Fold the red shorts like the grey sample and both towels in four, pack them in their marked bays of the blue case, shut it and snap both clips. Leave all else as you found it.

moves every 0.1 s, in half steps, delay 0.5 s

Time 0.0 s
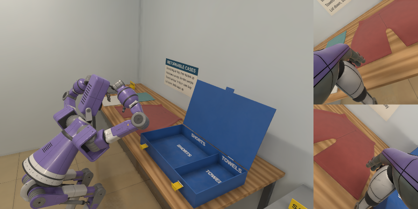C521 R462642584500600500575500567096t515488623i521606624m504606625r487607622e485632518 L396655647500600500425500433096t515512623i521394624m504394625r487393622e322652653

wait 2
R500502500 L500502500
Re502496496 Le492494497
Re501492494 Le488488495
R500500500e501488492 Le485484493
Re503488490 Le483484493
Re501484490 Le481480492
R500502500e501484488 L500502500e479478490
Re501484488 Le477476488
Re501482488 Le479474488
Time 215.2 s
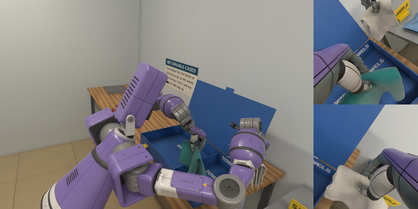C521 R623631441504600503587495549008t517537623i524560625m506559624r490543556e566616369 L558636455497600498404496471007t513464625i521442626m504441626r487448621e508598519

L492564495498500504500
L494562497497500506500
L496558498497500506500
L498556500497500506500e504528506
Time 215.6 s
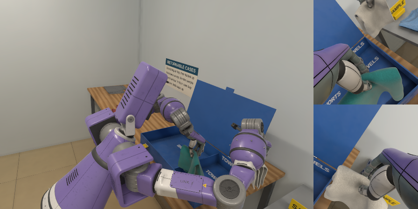C521 R623631440504600503587495549008t517537623i524560625m506559624r490543556e565616368 L556642452494600496405493471007t513464625i521442626m504441626r487448621e510601517

L498554500497500506500e502526504
L498534500
hold
L500500500
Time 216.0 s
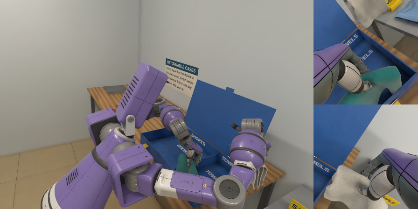C521 R623631440504600503587495549008t517537623i524560625m506559624r490543556e565616368 L555655451491599495405489471007t513464625i521442626m504441626r487448621e512608518

hold
hold
hold
hold
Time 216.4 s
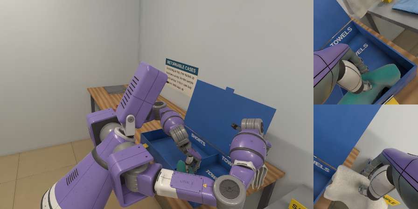C521 R623631440504600503587495549008t517537623i524560625m506559624r490543556e565616368 L554663451487599493405486471007t513464625i521442626m504441626r487448621e513614519

hold
hold
hold
hold
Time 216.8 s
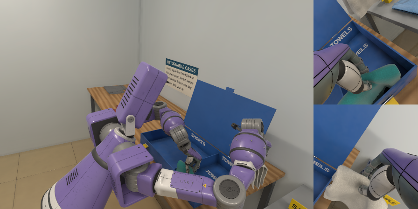C521 R623631440504600503587495549008t517537623i524560625m506559624r490543556e565616368 L554663451487599493405486471007t513464625i521442626m504441626r487448621e513614519

hold
hold
L500496500497500508500
L500492498491500515500
